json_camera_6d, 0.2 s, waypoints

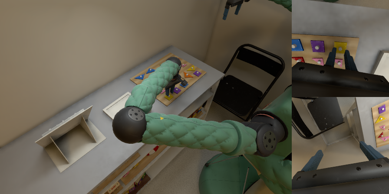R 553 -535 1277, 1 66 75, -81 44 -38, 110. L 142 -27 1172, 1 66 75, -81 44 -38, 25. Camera 912, -1 -66 -75
{"right": {"position": [0.553, -0.535, 1.277], "rotation": [0.582, 0.606, -0.542, -0.813, 0.440, -0.381], "gripper": 0.110}, "left": {"position": [0.142, -0.027, 1.172], "rotation": [0.584, 0.604, -0.543, -0.812, 0.439, -0.384], "gripper": 0.025}}

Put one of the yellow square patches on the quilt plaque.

{"right": {"position": [0.553, -0.535, 1.277], "rotation": [0.582, 0.607, -0.541, -0.813, 0.440, -0.381], "gripper": 0.110}, "left": {"position": [0.141, -0.023, 1.175], "rotation": [0.584, 0.605, -0.542, -0.812, 0.440, -0.384], "gripper": 0.025}}
